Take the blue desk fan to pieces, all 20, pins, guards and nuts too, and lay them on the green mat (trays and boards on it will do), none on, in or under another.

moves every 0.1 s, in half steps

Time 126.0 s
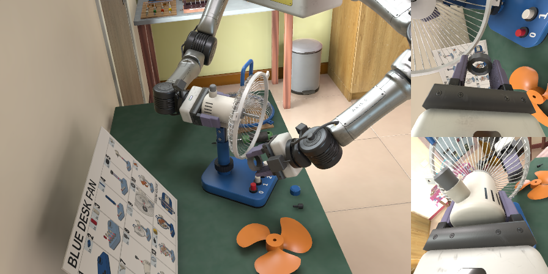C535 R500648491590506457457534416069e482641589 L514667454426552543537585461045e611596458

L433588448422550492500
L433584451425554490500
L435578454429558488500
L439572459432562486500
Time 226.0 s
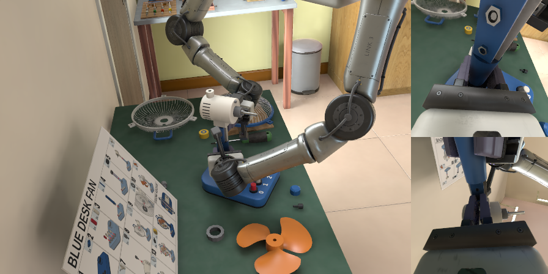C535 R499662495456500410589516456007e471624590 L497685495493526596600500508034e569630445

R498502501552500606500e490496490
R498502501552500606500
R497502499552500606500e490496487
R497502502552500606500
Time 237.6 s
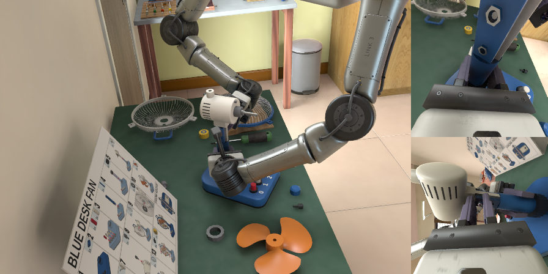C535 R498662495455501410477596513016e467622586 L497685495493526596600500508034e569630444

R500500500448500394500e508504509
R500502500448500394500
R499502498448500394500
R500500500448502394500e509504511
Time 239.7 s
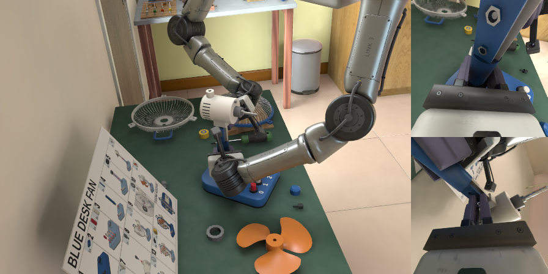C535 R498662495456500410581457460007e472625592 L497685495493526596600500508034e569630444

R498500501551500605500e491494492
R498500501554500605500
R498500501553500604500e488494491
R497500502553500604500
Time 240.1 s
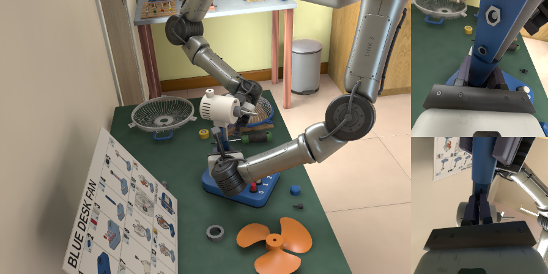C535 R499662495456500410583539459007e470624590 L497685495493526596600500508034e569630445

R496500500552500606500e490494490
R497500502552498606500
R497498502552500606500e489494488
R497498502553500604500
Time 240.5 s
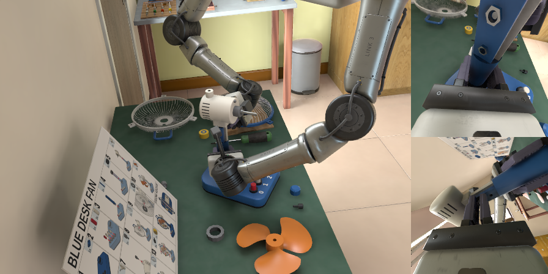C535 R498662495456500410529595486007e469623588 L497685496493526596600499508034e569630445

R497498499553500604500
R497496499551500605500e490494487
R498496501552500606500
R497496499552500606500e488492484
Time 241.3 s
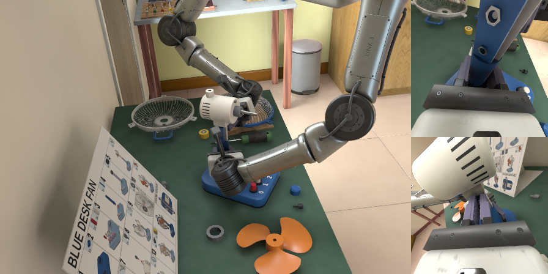C535 R499662495455501411413521544007e465621583 L497685496493526596600500508034e569630445

R499496498550498607500
R499496498551498605500e488492479
R499496498551498605500
R499496498551498605500e490492478
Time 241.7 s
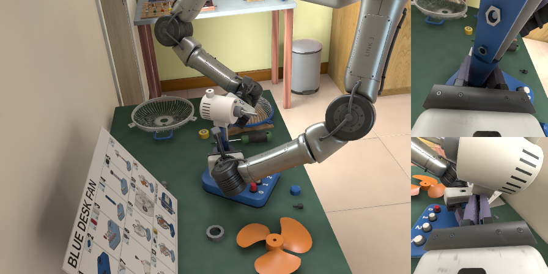C535 R498662495455501411427442536007e463620578 L497685495492526596600500508034e569630445

R500496500550498607500
R500496500550498607500e488490475
R500498500551498605510
R499498498547498598500
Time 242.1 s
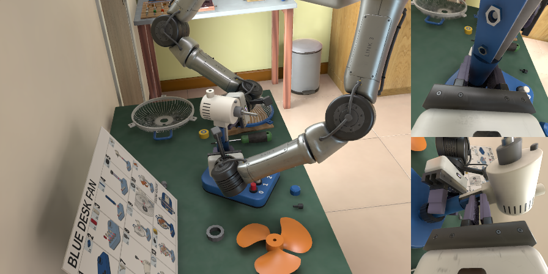C535 R498662495456501410490401504007e461618574 L497685495493526596600500508034e569630444

R499500498543500586500e493492479
R499500498526500554500
hold
hold
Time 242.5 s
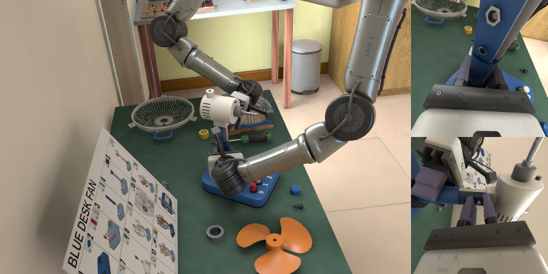C535 R498662495456501410522403488017e460617571 L497685495493526596600500508034e569630445

R500500500500500500500
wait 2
R500500500480500461500
R500500500462500422500e506506519
R501500502454500404500
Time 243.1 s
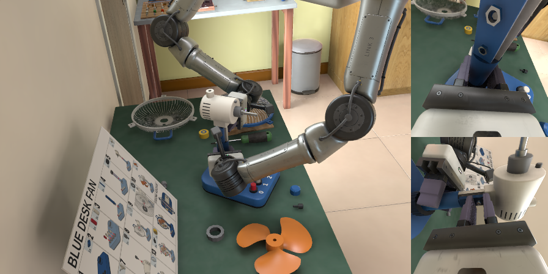C535 R498662495456501410496400501017e460618573 L497685495493526596600500508034e569630444

R500498500450500402500e507508521
R500500500449502400500
R500500500451500399500e508508518
R500500500452500401500
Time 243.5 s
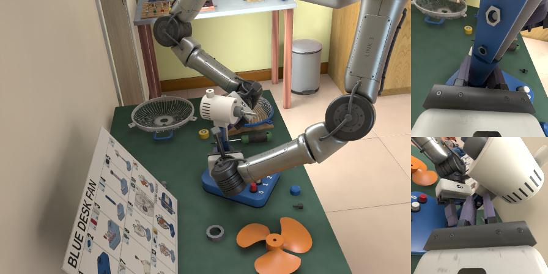C535 R498662495456500410433433533017e462619577 L497685495493526596600500508034e569630444

R500498500452500401500e507504517
R500500500451502399500
R500500500451500399500
R500500500450500402500e509506516
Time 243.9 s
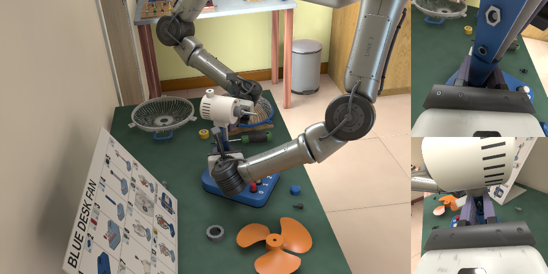C535 R498662495456501410411507544017e464621582 L497685495493526596600500508034e569630445

R498498501450500402500
R497500499451502399500e507504512
R500500500451502399500
R500500500451500399500e509506511
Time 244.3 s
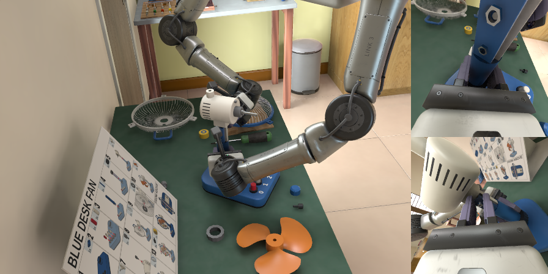C535 R498661495455500410443577529017e466622584 L497685495493526596600500508034e569630445

R500502500452500401500
R497500499450500402500e506504510
R502500499451500399500
R500500500451500399500e508504509
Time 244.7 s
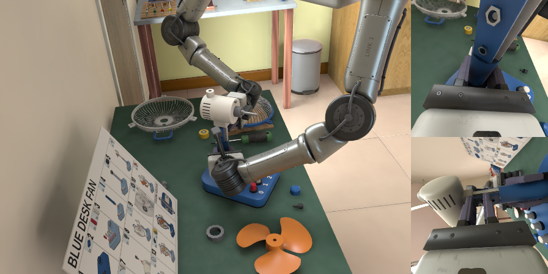C535 R498662495456500410509599496017e468623587 L497685495493526596600500508034e569630444

R500500500451502399500
R500500500452502401500e508504509
R500500500452500401500
R499500498449500400500
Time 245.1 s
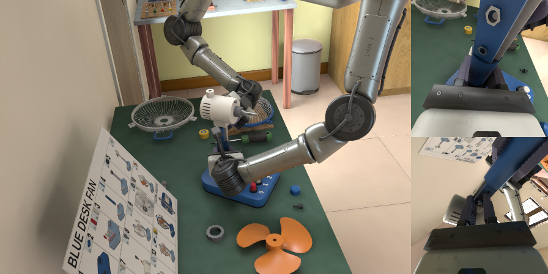C535 R498662495456501410571562465017e469623589 L497685495493526596600500508034e569630444

R500502500449500400500e507504508
R501500502451500399500
R499498498452500401483
R500500500455500406500e507502505
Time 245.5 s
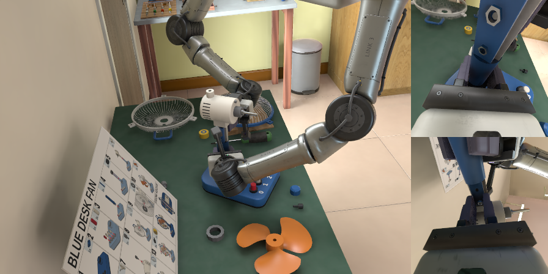C535 R498662495456500410589486456017e471624592 L497685495493526596600500508034e569630444

R502502499460500419500
R500500500476502449500
hold
hold
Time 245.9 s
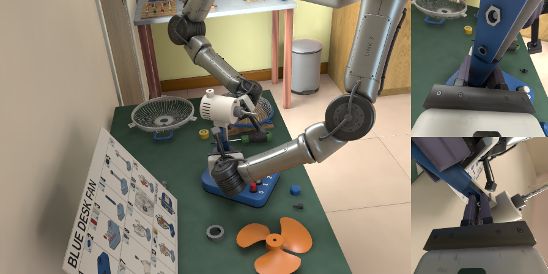C535 R498662495455501411575446462008e472625592 L497685495493526596600500508034e569630444

hold
hold
hold
R499500498517498538500
R499500498537498576500e491496492
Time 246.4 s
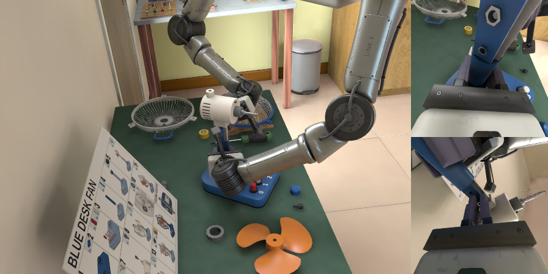C535 R498662495456500410584464459007e472625592 L497685495493526596600500508034e569630444

R500500500546500596500
R500498500547500598500e491496489
R500500500550500598500
R497500499550500598500e490496490
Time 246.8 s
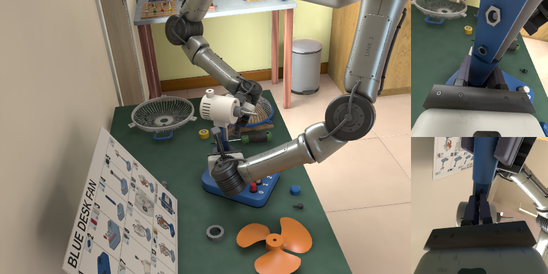C535 R498662495456501410585531458007e470624590 L497685495493526596600500508034e569630445

R497500499548500599500
R497498499548500599500e491494489
R498498501548500599500
R497498499548500599500e491494489
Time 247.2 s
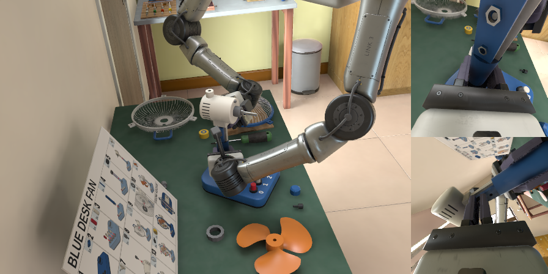C535 R498662495456501410533593485007e469623588 L497685495493526596600499508034e569630445

R498498501548500599500
R497498499548500599500e490496487
R498498501548500599500
R497498499546500600500e491496484
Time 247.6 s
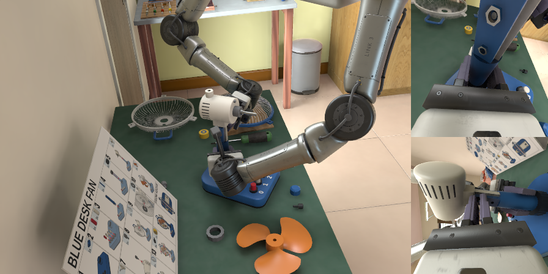C535 R498662495456501410463591519007e467622586 L497685496493527596600499508034e569630444

R499498498546500600500
R499496498548500599500e490494483
R499496498548500599500
R497496499546500600500
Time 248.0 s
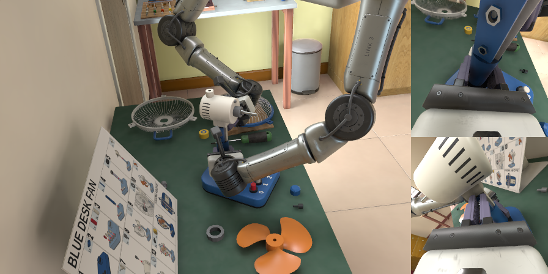C535 R499662495456502410419544540007e465621583 L497685495493526596600500508034e569630445

R497496499546500600500e490494483
R497496499546500600500
R499496498546500600500
R500496500546500600500e491492480
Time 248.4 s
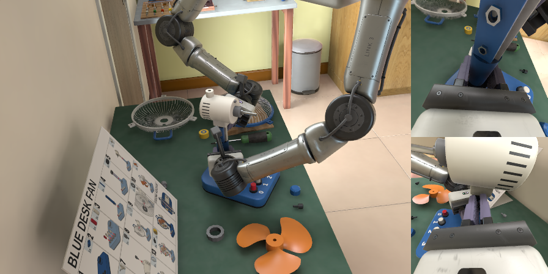C535 R499662495456501410415466541007e463620580 L497685496493526596600500508034e569630444

R501496502548500599500
R501496502548498599500
R502498503546498600500e492494482
R503498505546498600500
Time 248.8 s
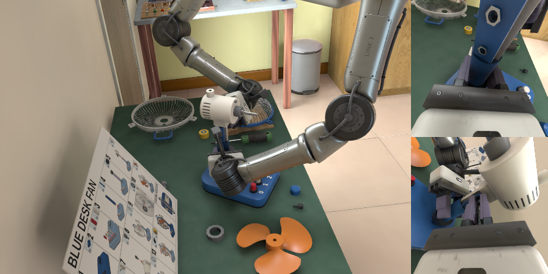C535 R499662496456501410471405514007e462618576 L497685496493526596600500507034e569630444

R503498505545500594500e493494479
R503498505540500581500
R502498503523498552500
hold
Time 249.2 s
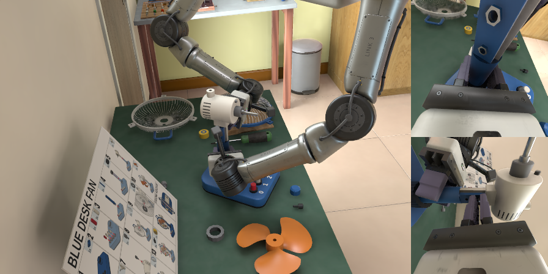C535 R499662496456501410517402490007e460617573 L497685496493527596600500507034e569630444

R501498502499500503500
hold
R502498503
R509498516
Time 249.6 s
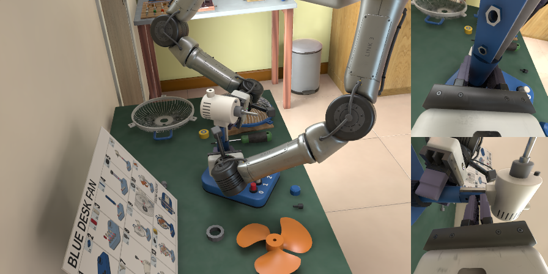C535 R499662497456501410517402490007e460617573 L497685496493527596600500507034e569630444

R516498532499500498500
R522500547499500491500
R524506551504502479500e504502530
R524518537509506456500e503502526
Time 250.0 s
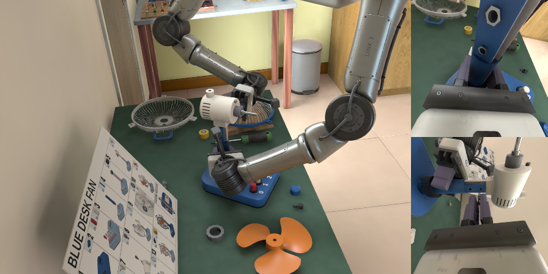C535 R504663506455508411507401488007e461618578 L497685496493526596600500508034e569630444

R520528519513510435500
R522538510513514423500
R526546513514516420500
R529552518512520421500
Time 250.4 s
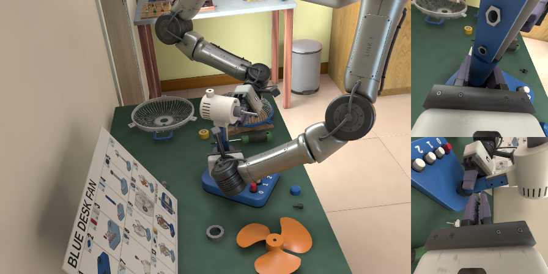C535 R508670508458536417459411482007e463619584 L497685496493526596600500508034e569630445

R532556523513524423500e513508523
R536560530513528423500e514508524
R540564537515532422500e517508529
R541570543516534424500
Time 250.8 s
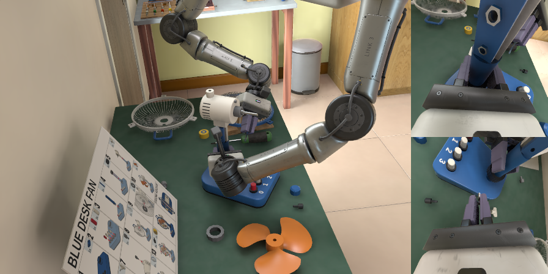C535 R517684516473567431411455491007e466621589 L497685496493526596600500508034e569630445

R541572543518536427500
R535568537519536433500
R528558528518534443500
R515546514514522464500
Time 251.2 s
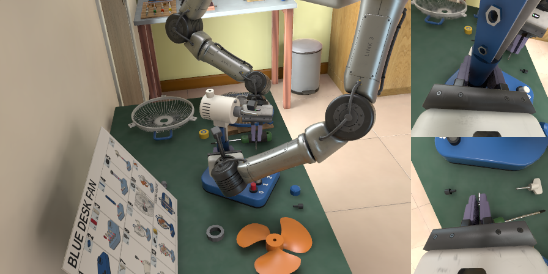C535 R524697523492583445401498512007e470623595 L497685496493526596600500508034e569630445

R506534506507510484515
R500520500
hold
hold
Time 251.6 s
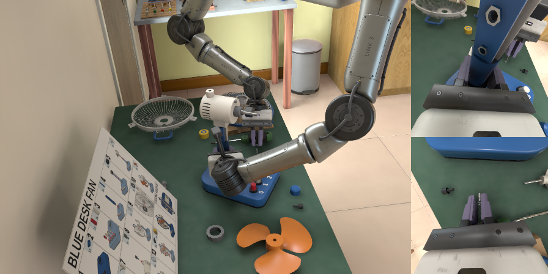C535 R524701523493584446401501514010e472624594 L497685496493526596600500508034e569630445

hold
hold
hold
hold
